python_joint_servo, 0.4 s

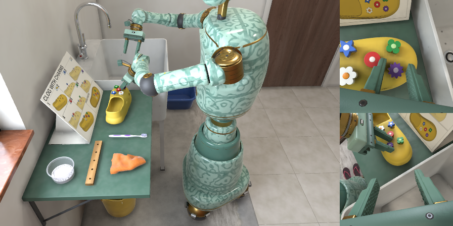R joints 52 59 -36 103 -108 88 -66, 507 -248 214, 22 63 -74, 95 -32 0, 60. L joints 82 3 -97 84 64 -79 -85, 543 -94 94, 54 -21 -82, -35 -94 1, 34. Torso joints 322. Base. Camera 303 1149 939, -1 -77 -64, -100 1 0
right.servo_j([0.913, 1.023, -0.624, 1.801, -1.890, 1.543, -1.153])
right.gripper.move(0.060)
left.servo_j([1.438, 0.052, -1.692, 1.468, 1.117, -1.371, -1.483])
left.gripper.move(0.034)
torso.move(0.322)
base.move(0.000, 0.000, 0.000)

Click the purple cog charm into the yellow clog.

right.servo_j([0.912, 1.023, -0.624, 1.801, -1.889, 1.543, -1.154])
left.servo_j([1.436, 0.050, -1.693, 1.464, 1.116, -1.372, -1.483])
left.gripper.move(0.040)
